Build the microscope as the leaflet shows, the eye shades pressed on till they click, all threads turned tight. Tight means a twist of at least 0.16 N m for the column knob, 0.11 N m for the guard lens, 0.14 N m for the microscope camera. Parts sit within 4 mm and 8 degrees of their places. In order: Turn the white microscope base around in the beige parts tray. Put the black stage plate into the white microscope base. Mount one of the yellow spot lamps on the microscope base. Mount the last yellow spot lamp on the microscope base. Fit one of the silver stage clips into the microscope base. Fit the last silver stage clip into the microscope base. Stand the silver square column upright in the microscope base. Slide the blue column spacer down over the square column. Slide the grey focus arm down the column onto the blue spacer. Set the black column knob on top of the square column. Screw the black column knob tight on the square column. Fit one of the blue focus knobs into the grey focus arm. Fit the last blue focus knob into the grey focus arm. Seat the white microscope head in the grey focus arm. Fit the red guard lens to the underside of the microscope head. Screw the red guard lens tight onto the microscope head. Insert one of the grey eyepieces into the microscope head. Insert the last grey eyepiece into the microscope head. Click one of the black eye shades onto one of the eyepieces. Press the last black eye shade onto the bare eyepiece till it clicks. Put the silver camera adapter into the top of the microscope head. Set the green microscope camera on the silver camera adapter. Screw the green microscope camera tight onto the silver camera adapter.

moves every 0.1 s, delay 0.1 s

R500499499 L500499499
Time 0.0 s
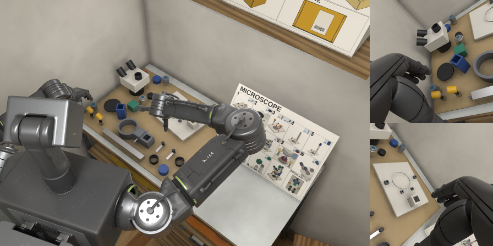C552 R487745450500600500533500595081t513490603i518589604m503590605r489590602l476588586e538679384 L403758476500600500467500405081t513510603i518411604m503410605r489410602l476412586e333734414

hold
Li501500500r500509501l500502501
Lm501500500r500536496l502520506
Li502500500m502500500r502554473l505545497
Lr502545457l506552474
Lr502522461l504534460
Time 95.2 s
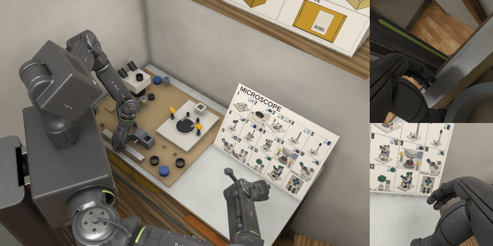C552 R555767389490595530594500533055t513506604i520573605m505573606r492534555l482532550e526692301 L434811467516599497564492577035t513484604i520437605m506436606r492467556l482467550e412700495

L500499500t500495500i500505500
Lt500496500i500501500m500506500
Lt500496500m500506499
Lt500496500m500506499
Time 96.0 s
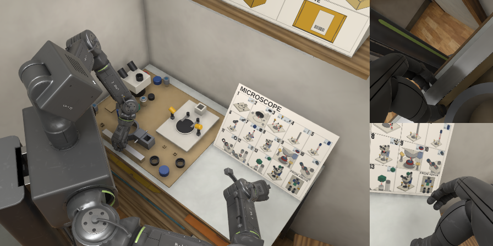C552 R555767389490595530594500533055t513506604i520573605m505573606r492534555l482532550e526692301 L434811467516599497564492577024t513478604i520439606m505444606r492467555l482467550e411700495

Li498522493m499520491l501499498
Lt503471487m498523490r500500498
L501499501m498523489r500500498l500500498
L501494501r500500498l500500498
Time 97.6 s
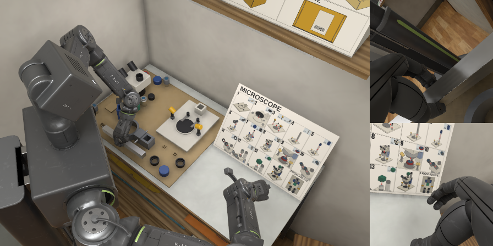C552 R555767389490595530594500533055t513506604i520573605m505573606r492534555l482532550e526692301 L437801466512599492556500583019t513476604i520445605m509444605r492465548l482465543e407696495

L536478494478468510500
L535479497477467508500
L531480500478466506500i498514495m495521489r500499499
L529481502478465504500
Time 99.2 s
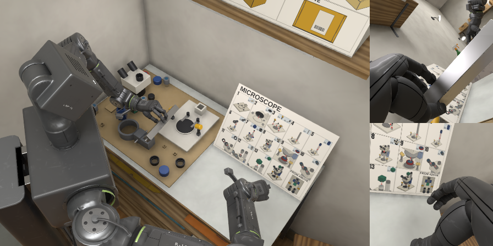C552 R555767389490595530594500533055t513506604i520573605m505573606r492534555l482532550e526692301 L477777475570562465439578516019t513477604i521445605m501446605r491464547l482465543e403702493

L520488518487461490500i498514495m503518490e505514497
L520489519488462489500
L520489520488463488500
L520490520489464488500e505527491
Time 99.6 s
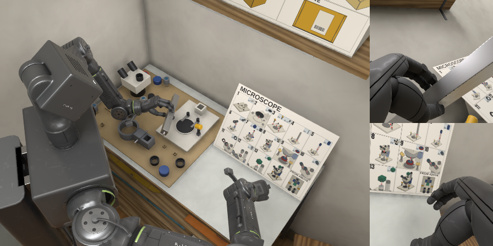C552 R555767389490595529594500533055t513506604i520573605m505573606r492534555l482532550e526692301 L485773483587549492451584477018t509476604i521446605m508444606r491464547l482465543e403706492

L518491519489466488500t507467484i497510497m496521490e502530488
L517492518490469488500e501533485
L518491518489470486500t512467484m496522489e500539480
L520491520489469485500e499548472
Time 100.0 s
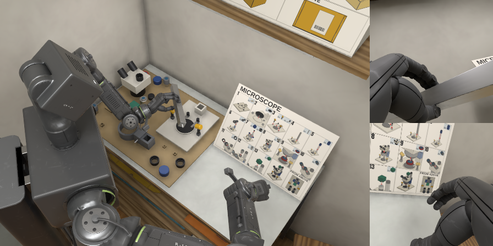C552 R555767389490595529594500533055t513506604i520573605m505573606r492534555l482532550e526692301 L492770491590537522477584451018t505476603i520447605m507444606r491464547l482465543e405715489

L521491523487467483500e501556463
L521491525486467481500t509465483i499513495m505518491e509559455
L521492527484468479500m505515493e521557451
L522494526483469477500e533552449
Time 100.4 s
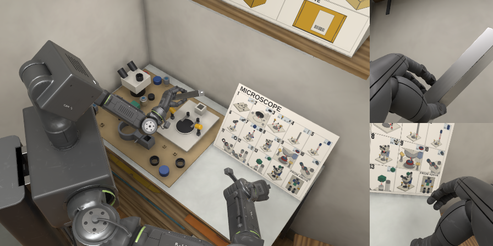C552 R555767389490595529595500533055t513506604i520573605m505573606r492534555l482532550e526692301 L500767500583525550515576436019t513477604i520445605m500448604r491464547l482465543e405732478

L522496525481472476500e543546447
L523497522480475474500t503465483m503517491e551538446
L523499519478479472500e553528447
L523502515477484470500e554520450
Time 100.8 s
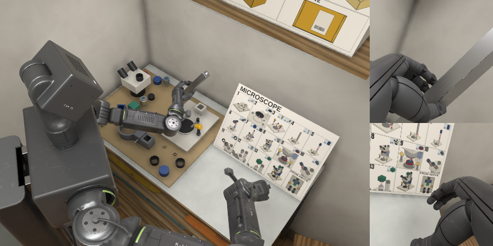C552 R555767389490595529595500533055t513506604i520573605m505573606r492534555l482532550e526692301 L508766510569518570555550433019t513477604i521445605m506446605r491464547l482465543e417748461

L521505508477490470500e546513455
L519507502478496470500e534507466
L514507496482500475500t511466483i497510496m494520490e520503479
L510505494487502480500e509500493
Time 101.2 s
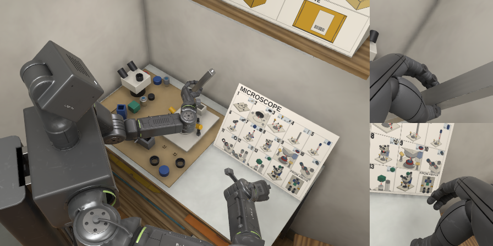C552 R555767389490595530595500533055t513506604i520573605m505573606r492534555l482532550e526692301 L515769514566515574573508433017t505476603i521448604m510444605r491464547l482465543e433754445

L505503495492502488500t514466484m494521490e503500500
L502500497
hold
hold
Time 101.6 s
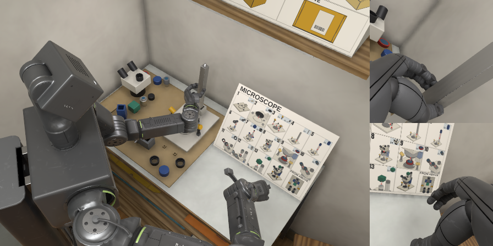C552 R555767389490595530594500533055t513506604i520573605m505573606r492534555l482532550e526692301 L517771512569512571572491431019t511476604i520445605m507445605r491464547l482465543e434754443

Lt507466483i498514495m498520490
hold
hold
hold
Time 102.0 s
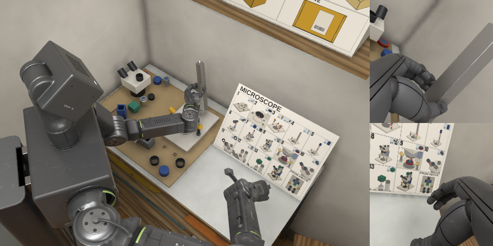C552 R555767389490595530594500533055t513506604i520573605m505573606r492534555l482532550e526692301 L517770512569512571572491431019t516476604i519444605m506446605r491464547l482465543e434754443

L498497500
Lt502466483m498518490
hold
hold
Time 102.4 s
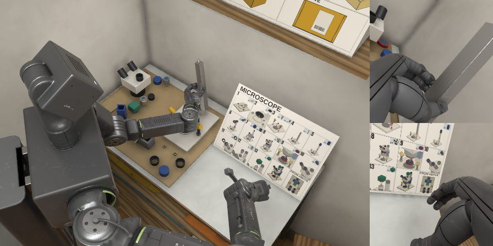C552 R555767389490595530594500533055t513506604i520573605m505573606r492534555l482532550e526692301 L517770512569512571572491431018t515476604i519444605m503446605r491464547l482465543e434754443

Lm502516492
hold
L499499499503500501500t501466483
L499499499507499503500
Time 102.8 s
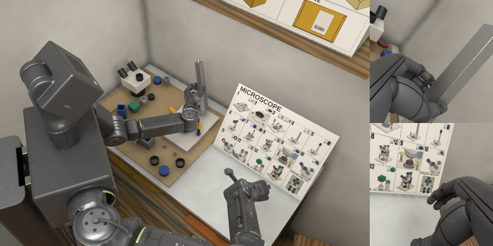C552 R555767389490595530594500533055t513506604i520573605m505573606r492534555l482532550e526692301 L517770512569512571572491431018t515476604i518444605m503446605r491464547l482465543e434754443

L499499499511498504500
L499499498513497505500
L499499498514497505500t502467483m501518491
L499500498514497505500
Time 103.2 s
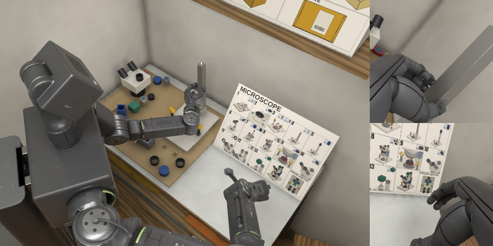C552 R555767389490595530594500533055t513506604i520573605m505573606r492534555l482532550e526692301 L517770512567507574574503433019t513476604i518444605m503446605r491464547l482465543e436753444

L499499499513497505500e516495498
L499499499512497505500
L499499499509498504500
hold
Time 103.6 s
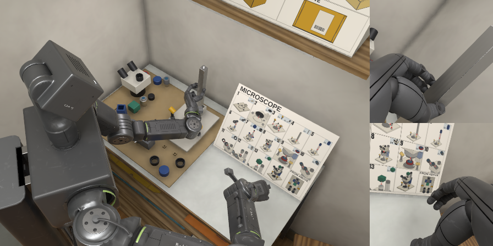C552 R555767389490595530595500533055t513506604i520573605m505573606r492534555l482532550e526692301 L517770512564499577576518437019t512476604i518444605m502446605r491464547l482465543e440752444

hold
hold
L499499499498499498500
L499499499496499497500t502467484i500514496
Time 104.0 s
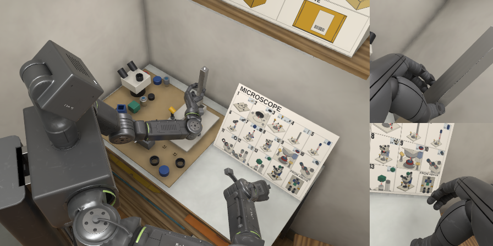C552 R555767389490595530594500533055t513506604i520573605m505573606r492534555l482532550e526692301 L517770512564498577576521438019t512476604i518444605m502446605r491464547l482465543e441751444

L500499499494499496500
L499499499494499496500
L499500499494499496500
L499500499494499496500m502520490
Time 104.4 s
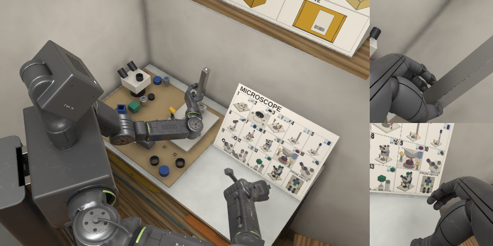C552 R555767389490595530594500533055t513506604i520573605m505573606r492534555l482532550e526692301 L517771512563500578577514438019t508476603i520445605m502444605r491464547l482465543e441752443

hold
hold
Lt508467484m505521489
hold
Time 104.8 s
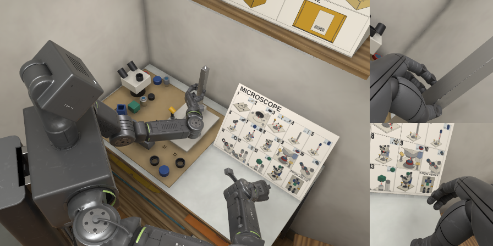C552 R555767389490595530594500533055t513506604i520573605m505573606r492534555l482532550e526692301 L517771512562502578578509438019t507476603i520444605m499445605r491464547l482465543e442752442

hold
L498496500
L498495500t508467484m500521490
L499493500
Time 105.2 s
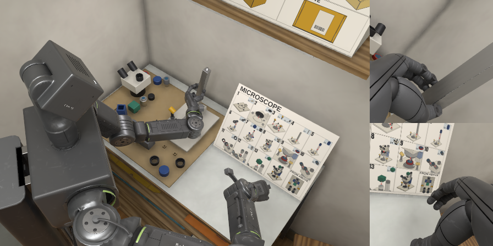C552 R555767389490595530594500533055t513506604i520573605m505573606r492534555l482532550e526692301 L517771512562502578578509438018t507476603i521445605m504444605r491464547l482465543e441752442

L499494499
L499495499t510467484
hold
hold
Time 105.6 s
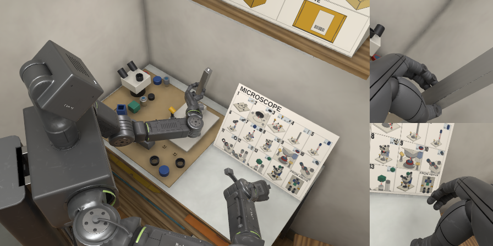C552 R555767389490595530594500533055t513506604i520573605m505573606r492534555l482532550e526692301 L517770512562502578578509438018t508476603i521446605m506444606r491464547l482465543e441752442

hold
L499498499499500498500t510469485i497512496m498518491
L499498499498499497500t510472488i497510497m498517492
L499498499497499496500t510475490i497508498m499516493
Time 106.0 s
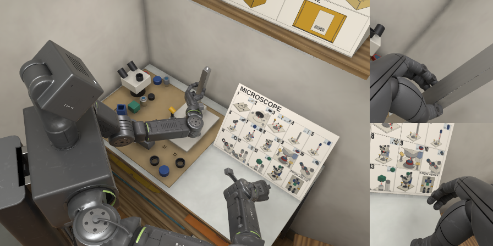C552 R555767389490595530594500533055t513506604i520573605m505573606r492534555l482532550e526692301 L517769512562502578578508438019t509476604i520445605m505444606r491464547l482465543e441752442

L499497499497499496500t508476491
L499497499497499496500t505478492i499509497m501513494
L499498499497499496500t502479492
L499498499t501480493m500511495
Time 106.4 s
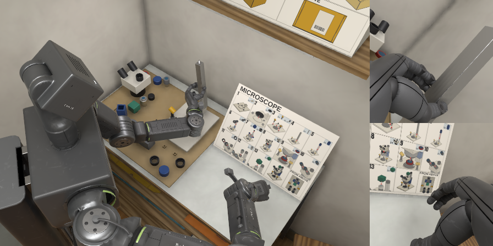C552 R555767389490595530594500533055t513506604i520573605m505573606r492534555l482532550e526692301 L517769512561502579579502439019t516477604i519443605m505446605r491464547l482465543e441752441

Lt500480493i499508498
hold
hold
Lt501481494m499511496
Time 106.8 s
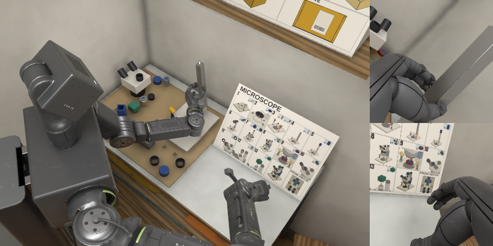C552 R555767389490595530594500533055t513506604i520573605m505573606r492534555l482532550e526692301 L517769512561502579579500439020t514477604i519443605m506446605r491464547l482465543e441752441

hold
Li500507499
hold
hold
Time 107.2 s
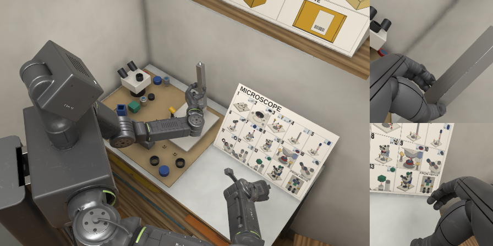C552 R555767389490595530594500533055t513506604i520573605m505573606r492534555l482532550e526692301 L517769512561502579579500439020t513477604i519444605m505445606r491464547l482465543e441752441

hold
hold
hold
hold
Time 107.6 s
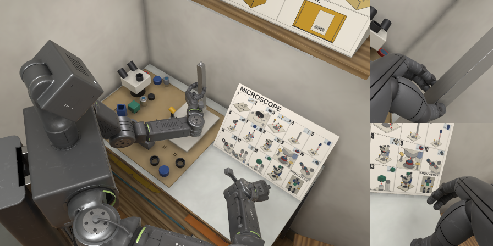C552 R555767389490595530594500533055t513506604i520573605m505573606r492534555l482532550e526692301 L517769512561502579579500439020t513477604i520444606m505445606r491464547l482465543e441752441

hold
hold
hold
hold
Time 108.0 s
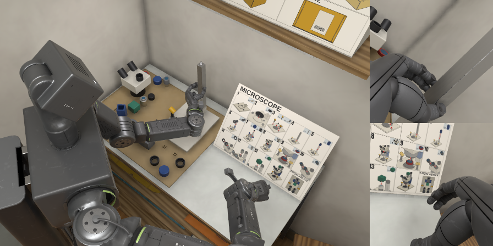C552 R555767389490595530594500533055t513506604i520573605m505573606r492534555l482532550e526692301 L517769512561502579579500439020t513477604i520444606m505445606r491464547l482465543e441752441

hold
hold
L499499499501499501500
L498499499
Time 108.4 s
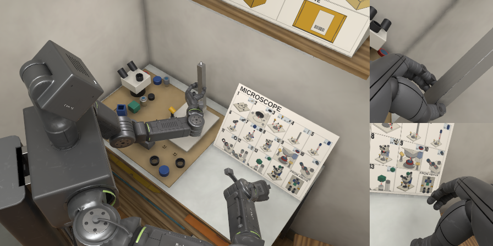C552 R555767389490595530594500533055t513506604i520573605m505573606r492534555l482532550e526692301 L517769512561502579579500439020t513477604i520444606m505445606r491464547l482465543e441752441

L498499499502499502500
L498500499503499502500
L498500499503499502500
L498500499503500502500
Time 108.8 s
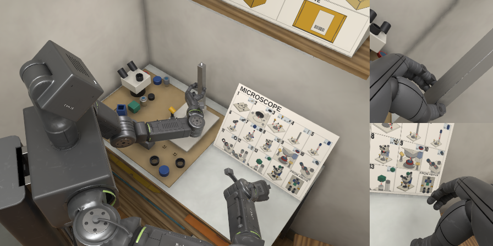C552 R555767389490595530594500533055t513506604i520573605m505573606r492534555l482532550e526692301 L517770512560501580580503440020t513477604i520444606m505445606r491464547l482465543e442752441

L498499499503500502500
L498499499503500502500t501481494i499507498m500511495
hold
L499499499
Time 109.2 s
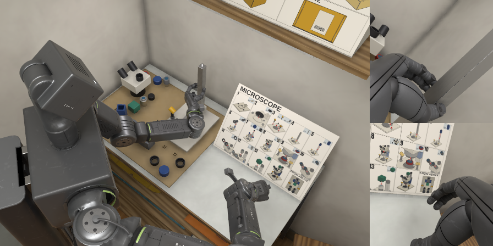C552 R555767389490595530594500533055t513506604i520573605m505573606r492534555l482532550e526692301 L517770512560500580580507441020t512477604i520444606m506445606r491464547l482465543e442752441

hold
hold
Lt505481494i499505499m499512495
hold
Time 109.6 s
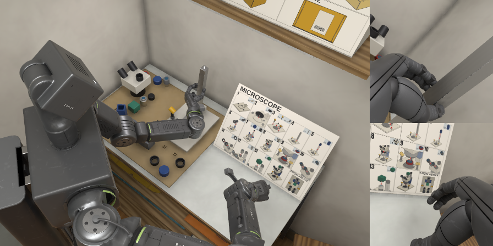C552 R555767389490595530594500533055t513506604i520573605m505573606r492534555l482532550e526692301 L517770512560500580580507441020t510477604i520444605m506445606r491464547l482465543e443752441

hold
hold
L499498499499500499500
L499498499498500498500
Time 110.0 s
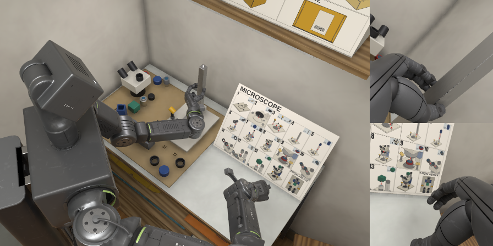C552 R555767389490595530594500533055t513506604i520573605m505573606r492534555l482532550e526692301 L517770512560500580580507441020t512477604i519444606m505445606r491464547l482465543e443752441

L499499499497500497500
L499499499497500497500
L498499499497500497500
L498498499497500497500
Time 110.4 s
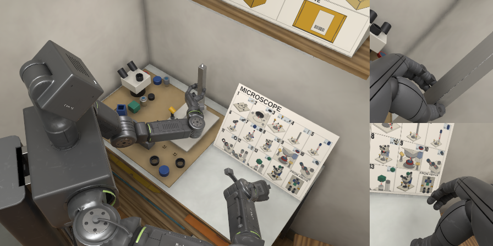C552 R555767389490595530594500533055t513506604i520573605m505573606r492534555l482532550e526692301 L517770512560501580580503440020t512477604i519444606m505445606r491464547l482465543e442752441

L498498499497500497500
hold
L499499499499500498500
hold
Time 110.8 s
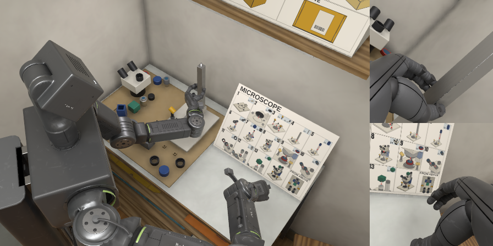C552 R555767389490595530594500533055t513506604i520573605m505573606r492534555l482532550e526692301 L517770512560502580580499440020t512477604i519444606m505445606r491464547l482465543e442752440

L499499500499500499500
hold
hold
hold
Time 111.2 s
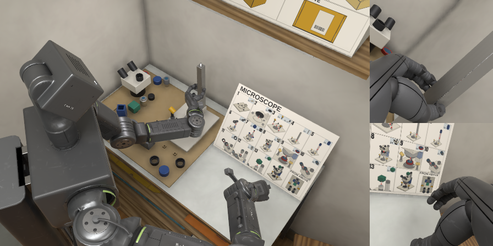C552 R555767389490595530594500533055t513506604i520573605m505573606r492534555l482532550e526692301 L517770512560502580580497440020t512477604i519444606m505445606r491464547l482465543e442752440

hold
hold
L499498499501500500500
hold
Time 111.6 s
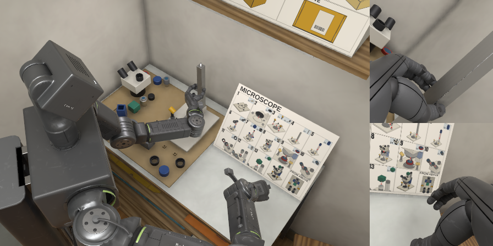C552 R555767389490595530594500533055t513506604i520573605m505573606r492534555l482532550e526692301 L517771512560502580580497440020t512477604i519444606m505445606r491464547l482465543e442752440

L499498499502500501500
L498499499
L498499499502500501500
L498499499502500501500
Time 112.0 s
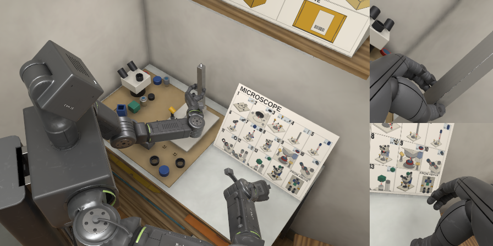C552 R555767389490595530594500533055t513506604i520573605m505573606r492534555l482532550e526692301 L517771512560501580580499440020t512477604i519444606m505445606r491464547l482465543e442752440

hold
hold
L499499499501500500500
hold
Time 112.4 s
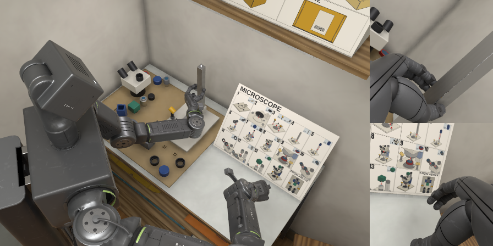C552 R555767389490595530594500533055t513506604i520573605m505573606r492534555l482532550e526692301 L516771512560501580580501440020t512477604i519444606m505445606r491464547l482465543e442752440

hold
hold
hold
L499498500501500501500
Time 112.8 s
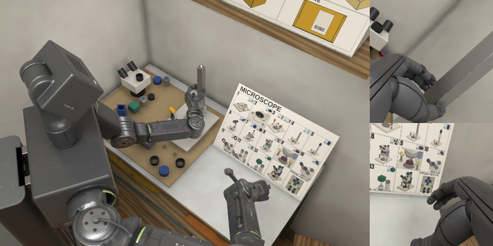C552 R555767389490595530594500533055t513506604i520573605m505573606r492534555l482532550e526692301 L516771512560500580580501440020t512477604i519444606m505445606r491464547l482465543e442752440

hold
hold
L499499499501500501500
L499500499
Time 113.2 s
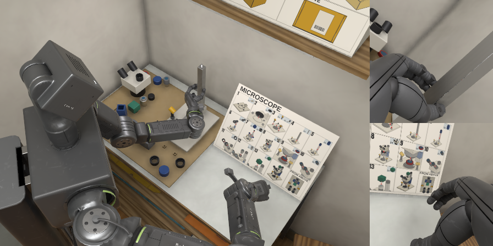C552 R555767389490595530594500533055t513506604i520573605m505573606r492534555l482532550e526692301 L517771512560500580580502440020t512477604i519444606m505445606r491464547l482465543e442752440

L499501499502500501500t505481494i500506498
L499502499
L499503499
L499504499
